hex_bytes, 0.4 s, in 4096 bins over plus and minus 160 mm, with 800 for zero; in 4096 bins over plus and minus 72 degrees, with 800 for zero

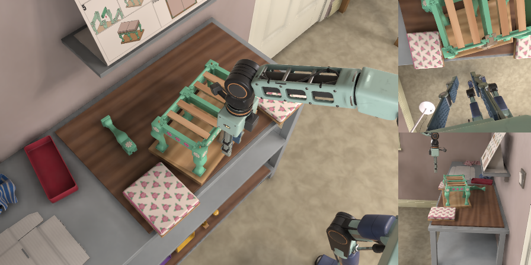R 110 937 535, 0 100 1, 57 -1 82, 38. Base. Camera 1966, 2 85 52, 100 -2 0

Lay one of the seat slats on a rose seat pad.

8008077F5800800800B9C9B87D97FE
